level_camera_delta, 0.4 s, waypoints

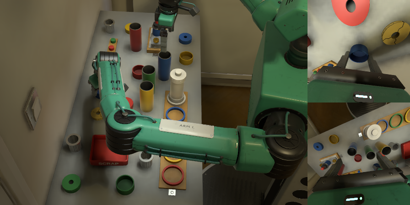R 55 841 1023, 0 100 0, -24 0 -97, 110. L -199 1053 967, -23 94 26, -76 0 -65, 58. Camera 1085, 1 76 65, 100 -1 0

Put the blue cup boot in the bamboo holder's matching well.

R500500500500500500500 L513458468500501500495
